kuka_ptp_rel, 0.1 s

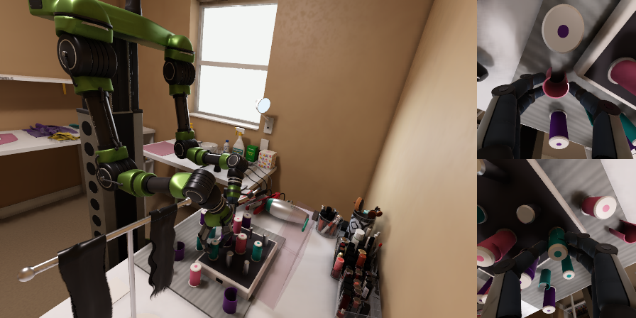R joints 1 10 97 -150 81 -49, 564 -182 90, -1 -2 -100, -64 -77 2, 25, tips 0 -22 145, 12 20 147, -12 20 147. L joints -15 7 94 33 -77 124, 516 47 52, 0 0 -100, 34 -94 0, 31, tips 0 25 146, 12 -25 147, -12 -23 147. Torso joints 616. Base. Camera 811 -703 593, -34 88 -32, 91 40 12

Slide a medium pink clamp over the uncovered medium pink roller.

R: PTP_REL {A1 0.02, A2 0.03, A3 0.12, A4 0.00, A5 0.13, A6 0.05}
R: GRIP(28.5)
R: SET_thumb({thumb_x 0.0, thumb_y -1.4, thumb_z 0.1})
R: SET_index({index_x 0.0, index_y 1.8, index_z 0.1})
R: SET_middle({middle_x 0.0, middle_y 1.3, middle_z 0.2})
L: PTP_REL {A1 -0.12, A2 0.44, A3 2.01, A4 -0.26, A5 -2.01, A6 1.42}
L: GRIP(14.7)
L: SET_thumb({thumb_x 0.0, thumb_y -1.0, thumb_z -0.5})
L: SET_middle({middle_x 0.0, middle_y 0.9, middle_z -0.4})
